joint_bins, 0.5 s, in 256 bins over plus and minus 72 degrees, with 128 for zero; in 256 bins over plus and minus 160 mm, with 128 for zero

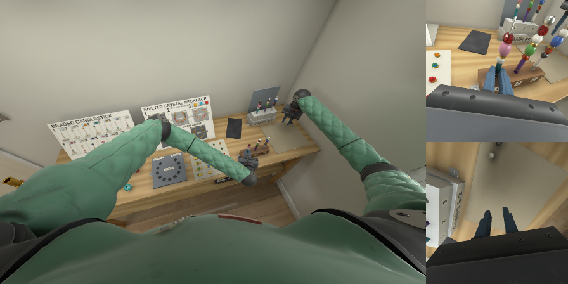R joints 30 49 -32 84 55 -91 56, 779 -535 111, -1 1 -100, -65 -76 0, 26. L joints 61 1 -123 99 -16 -93 -63, 576 -239 70, 92 -20 -33, -21 -98 0, 10. Torso joints 899. Base. Camera 135 -10 847, 56 -2 -83, -4 -100 0

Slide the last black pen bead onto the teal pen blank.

140 120 129 93 124 136 130 60 128 128 128 128 128 128 128 0 127 128 128 128
